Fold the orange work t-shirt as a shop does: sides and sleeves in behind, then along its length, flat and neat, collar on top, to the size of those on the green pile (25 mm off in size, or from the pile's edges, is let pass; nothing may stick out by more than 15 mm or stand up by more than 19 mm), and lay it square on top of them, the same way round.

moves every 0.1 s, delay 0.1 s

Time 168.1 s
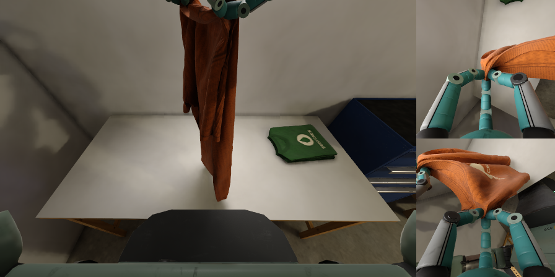C549 R505506316466587535522544413001t500488644i505505643m494504643e585489291 L483506360520586547564525427003t500511644i508497643m492497643e422487293 E500548

R515498510508483492500 L483498487494482488500
R515498512509482492500 L483499486494481489500
R514499513509482492500 L485499485494481489500
R514499514509482492500 L485499484493481489500
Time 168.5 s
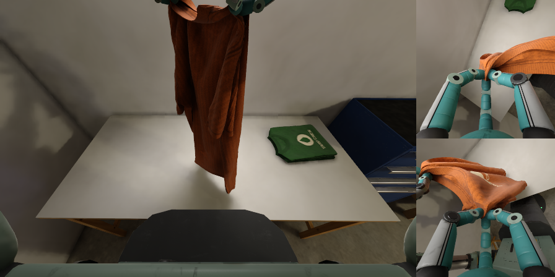C549 R510505319467587537543548424001t500488644i504505642m494504643e589490289 L478505357522586545580510441003t500511644i508497643m493497643e415488292 E500548

R512499515508482491500 L487498483493481488500
R511499516509482491500 L487498482493480488500
R510499517509481491500 L488498481493480488500
R509498517509481491500 L489499480493480488500
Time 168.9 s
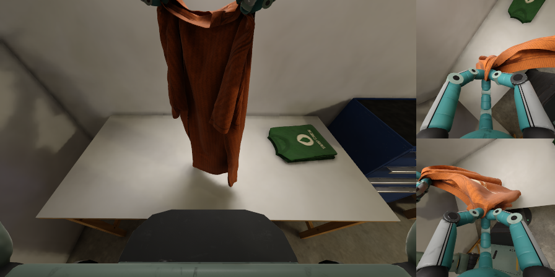C549 R514506325468587538562550439001t500488644i504505642m494504643e591491289 L473505352524587544592495460003t500511644i509497643m493497643e409489289 E500548

R508499518509481491500 L491499479493480488500
R506499519509482491500 L493499479493480489500
R505499519509482491500 L494498478492480489500i477511483
R503499520509482490500 L495499478492480489500
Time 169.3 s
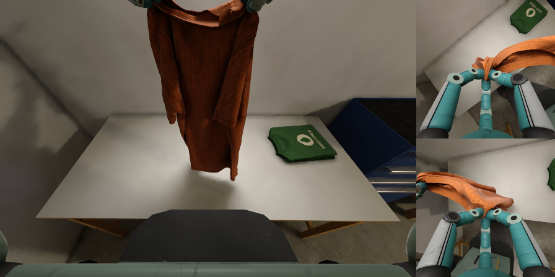C549 R517505331468586540578548459001t500488644i504505642m494504643e592492289 L470505346526587543596480483003t500511644i509497643m493497643e404490287 E500548

R502498520509481490500 L497499478492480488500
R500499520509481490500 L498499478492480488500
R499499520509481490500 L500498477492480488500
R497499520509481490500 L501498477492479489500
